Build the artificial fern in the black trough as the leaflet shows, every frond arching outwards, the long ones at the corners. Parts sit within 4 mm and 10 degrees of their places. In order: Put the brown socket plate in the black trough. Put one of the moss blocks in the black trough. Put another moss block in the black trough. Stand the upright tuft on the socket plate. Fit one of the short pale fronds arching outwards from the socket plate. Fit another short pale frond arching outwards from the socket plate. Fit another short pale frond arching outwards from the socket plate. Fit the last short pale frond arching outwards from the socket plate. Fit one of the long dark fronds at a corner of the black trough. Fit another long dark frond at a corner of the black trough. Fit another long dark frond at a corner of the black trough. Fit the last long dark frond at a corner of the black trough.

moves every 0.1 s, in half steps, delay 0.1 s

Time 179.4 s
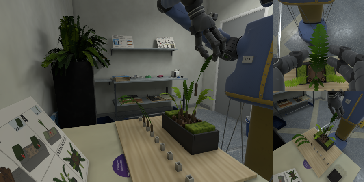C510 R585491404544590504511499401042t500467676i515531678m485531678e554395513

R501506437497566500500e460572530
R500516440497562500500e464568522
R505544449497550500500e466568508
R509572461497534500500
R509584476498520501500e464578492
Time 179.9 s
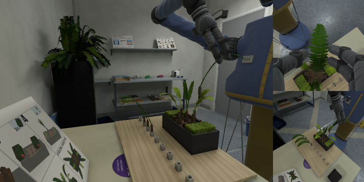C510 R585495389540590480459498409042t500467676i515531678m485531678e545411518

R509580488
R508560494
R508536497
R506518498
R504510499
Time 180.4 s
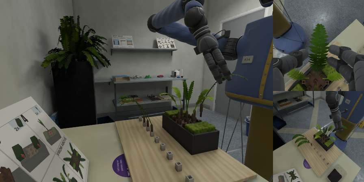C510 R586513385538590476451498413042t500467676i515531678m485531678e538425515

hold
hold
hold
R503502498
R503506498
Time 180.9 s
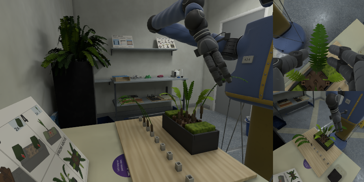C510 R586514385537590476451497413042t500467676i515531678m485531678e538426515

R504508499500500503500
R504508499
R503510500
R502510499
R502510499
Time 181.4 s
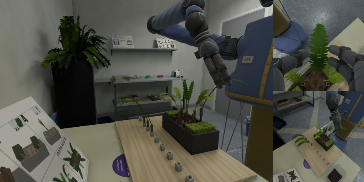C510 R587517385537590476451497413042t500467676i515531678m485531678e537427515

R502510499
R502510499
R502508499
R502508499e498504501
R502510499e498502501
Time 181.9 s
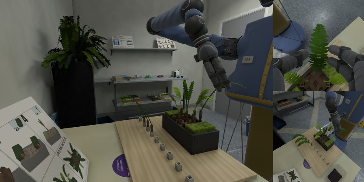C510 R586520385537590476451497413042t500467676i515531678m485531678e537429514

R502510499
R502510499
R502506499
hold
hold
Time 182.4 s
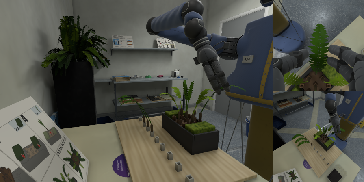C510 R586522385537590476451496413042t500467676i515531678m485531678e536430514

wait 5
Rt500506499i500496499m500495499
Rt500502500i500498500m500498500
Rt500499500i500501500m500501500
Rt500498500i500502500m500502500
Rt500497500i500503500m500503500
Rt500496500i500504500m500504500
Rt500497500i500504500m500504500
Rm500503500
Rt500499500
Rm500501500
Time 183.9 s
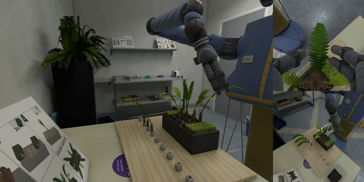C510 R586523385537590476451497413053t500461676i515537678m485537678e536430514

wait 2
R503480498
R502460499500498500500
R497444502500490500500t500503500i500497500m500497500
R488442507501480502500t500502500i500498500m500498500
R475458513501464504500t500503500i500498500m500498500e519452489
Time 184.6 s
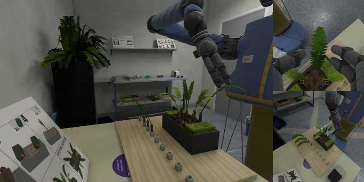C510 R585513386538590478457496410050t500463676i515536678m485536678e538424515

R464480519501450504500t500500501e521446475
R457492522501438504500e523440458
R452494526501432504500t500499500e530430443
R446492525500428507500
R443492524500428507500
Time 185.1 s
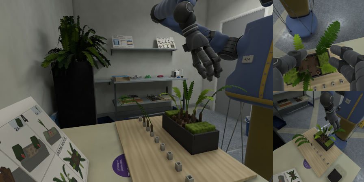C510 R574510393541591497505495400050t500463677i515535678m485535678e544411507

R439494522500428507500e551418418
R435496520500428507500e557418413
R433496517499428508500e562424412
R430498517498428507500e563434414
R426498515498426507500e563442416
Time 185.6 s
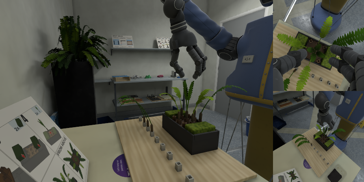C510 R556509399531593519565494424050t500463677i515535678m485535678e557391488

R421498511496422508500e559450419
R418498506495418506500e555458427
R414498501495416504500e550468436
R413498500495416504500e542476446
R413498497494418505500e514496472
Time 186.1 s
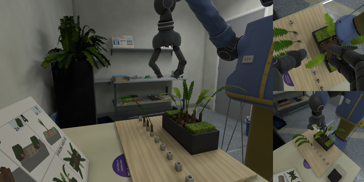C510 R531509402509595529600492495050t500463677i515535678m485535678e573377467

R417498492492418503500e474524505
R417500489494418502500e454540522
R418502486496418501500e457538522
R424502482494418499500e466530518
R429500481496418498500e462534526
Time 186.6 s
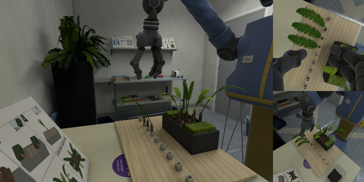C510 R510509399491597523581493559050t500463677i515535678m485535678e567382470

R435506479496416498500e459540528
R436514480496418498500e458542531
R443520483498418497500e455550533
R449522481498420497500e455550531
R454530482498426497500e454556529
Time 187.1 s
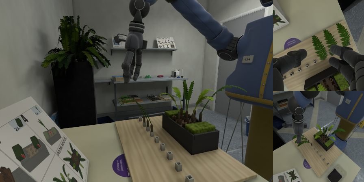C510 R493512394483598510518493598050t500463677i515535678m485535678e558391477

R458538484498436497500e457556519
R465558486499452498500e451574514
R472574489500470500500e455574503
R481574491500486500500
R489558496
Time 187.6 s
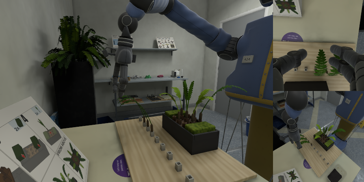C510 R482527391484599502473493596050t500463677i515535678m485535678e547406481

R498534497
R500516497498500501500
R502504499
hold
hold
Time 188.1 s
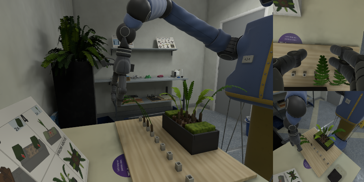C510 R481534390483599502472494596050t500463677i515535678m485535678e544412480

hold
R500510497
R498522497
R496530498
R499526498
R511508502500500503500
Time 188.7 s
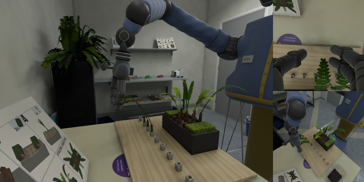C510 R480539390484599502472494596050t500463677i515535678m485535678e543415480

R524490505499500508500
R529478506497500510500
R532478506497500510500
R532482506497500510500
R533488508497500510500
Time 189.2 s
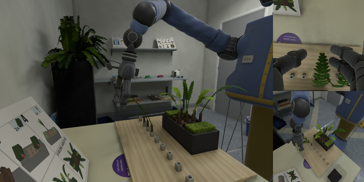C510 R486537392476597500473494596050t500463677i515535678m485535678e544411486

R534490509499500508500
R536494508499498508500
R538498507497500510500
R536502508497500510500
R536506508497500510500
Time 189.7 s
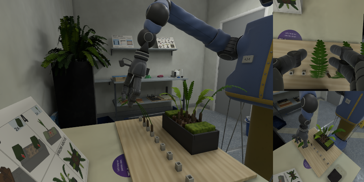C510 R494536394468595498473494596050t500463677i515535678m485535678e546407492

R535508507497500510500e502496509
R533512508497500510500
R530514507497500510500t500503500i500498500m500499500
R521514505498500507500m500498500
R508508501t500506499i500495499m500495499
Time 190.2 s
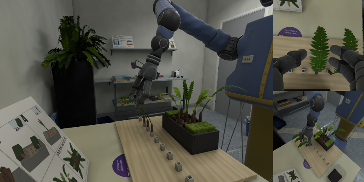C510 R501539396460592495474494596049t500463677i515535678m485534678e546406493

R499504498502500499500t500508498i500494499m500493499
R492500496t500500501i500501500m500501500
R495498496t500502500i500499500m500499500
Rt500505499i500497500m500497500
Rt500508498i500495499m500495499
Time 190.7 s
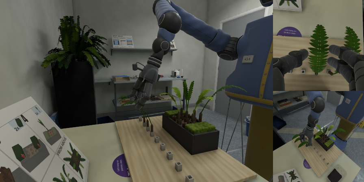C510 R501541396460591496474493596042t500467677i515531678m485531678e546407493

Rt500508498
Rt500508498i500494499m500495499
Rt500508498
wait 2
R504494502497500500500
R504488505496500501500
R504474505
R504460502
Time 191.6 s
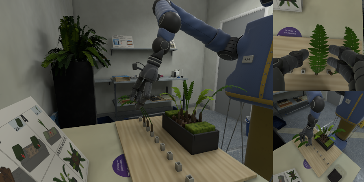C510 R501540397459591494474494596041t500467676i515531678m485531678e546407494

R504448499497500500500
R506438501e517472523
R512422509497504500500e525460524
R522410516498510501500
R542408526497522502500
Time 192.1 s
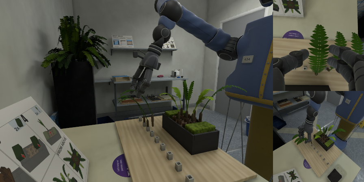C510 R503523398459591493476497597041t500467676i515531678m485531678e552396502

R560414530498532504500
R571422532501544504500e544442485
R575428531502552503500e551436465
R577434533503558500500e569422449
R577438533502562499500e586412439
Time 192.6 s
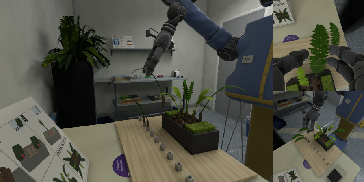C510 R519502408456589506512499599041t500467676i515531678m485531678e566378498

R572448534503566498500e588420437
R566458536503566498500e584434438
R560472538503566498500e557458453
R556482536502564499500e545470459
R553492535502564499500e537478463
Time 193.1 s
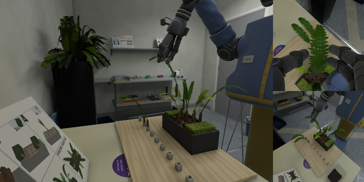C510 R535492417465589528560499580041t500467676i515531678m485531678e584364488

R552494534502566499500e517492473
R554498530502566499500e512494476
R553498525500564497500e515492479
R556498518500564497500e499502488
R558498512500566497500e497504492
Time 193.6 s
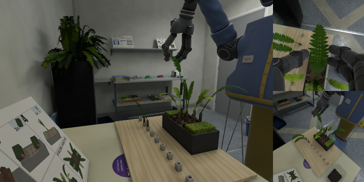C510 R549491426487590542594499533041t500467676i515531678m485531678e591359482

R560500503502566499500e498504494
R562500496502564499500e480512510
R562506494500564497500e453528530
R561518495500562497500e436542545
R550546500500550497500e423556547
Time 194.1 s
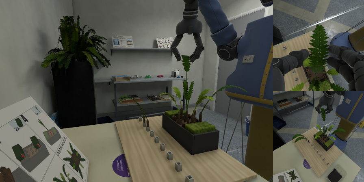C510 R567491427515590542595499470041t500467676i515531678m485531678e584363488

R540574503499534498500e416568537
R524584502499518498500e424566522
R514578502e442554508
R508556501497502500500e461538504
R507536502
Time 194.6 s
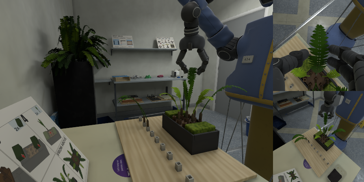C510 R574509428523590538587498451041t500467676i515531678m485531678e570375493

R504518502
R503508500
hold
R503500498
hold
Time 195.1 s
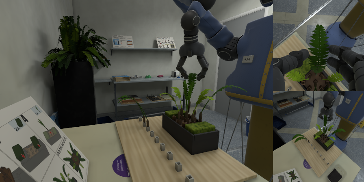C510 R574514428524590536587497450041t500467676i515531678m485531678e566379493

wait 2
R503500500
R503504500499500498500
R503508500
R502510499499502498500
R502508499
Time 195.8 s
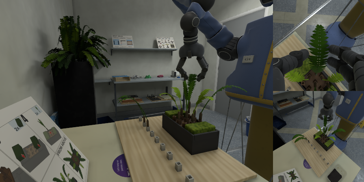C510 R574516428524590536587496450041t500467676i515531678m485531678e564381494

R502508499
R503508498
R503508498
R503508498
R503508498
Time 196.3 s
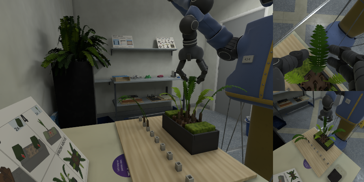C510 R574518428525590535586496450041t500467676i515531678m485531678e563382494

R503508498
R502508499
R502508499
R503508498
R503506498
